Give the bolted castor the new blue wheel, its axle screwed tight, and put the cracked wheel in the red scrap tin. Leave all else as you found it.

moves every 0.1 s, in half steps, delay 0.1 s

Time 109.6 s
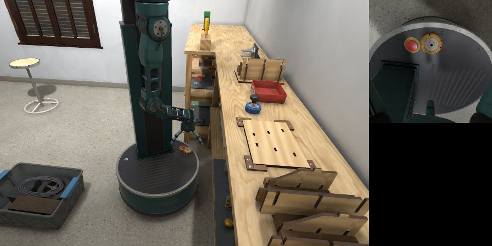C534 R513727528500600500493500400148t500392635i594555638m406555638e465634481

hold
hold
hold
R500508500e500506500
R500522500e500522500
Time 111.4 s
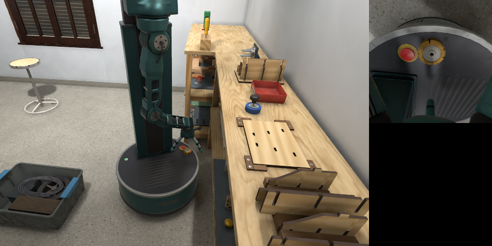C534 R513740528500600500493500400148t500399642i589551642m411551642e465646481

Rt500517510i484491510m516491510
Rt500510506
hold
Rt500503501
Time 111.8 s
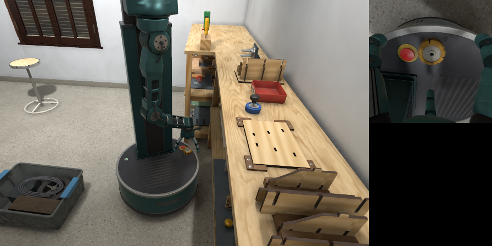C534 R513740528500600500493500400148t500415652i574542652m426542652e465646481

Rt500501500
R500502500t500504500i495497500m505497500
R500504500500502500500t500504500
R502504500500504500500t500504500i496497500m504498500
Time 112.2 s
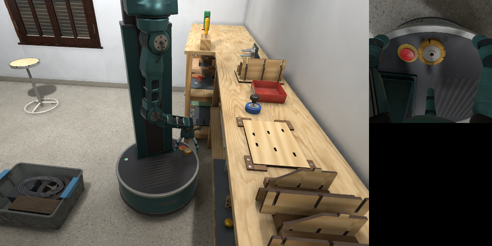C534 R513740528500600500493500400143t500420653i569540652m431540653e465646481

R502504500500504500500t500503500i496497500m504498500
R502504500500504500500t500503500i496497500m504498500
R502504500500504500500i496498500m504498500
R502504502500504500500t500503500i496498500m504498500
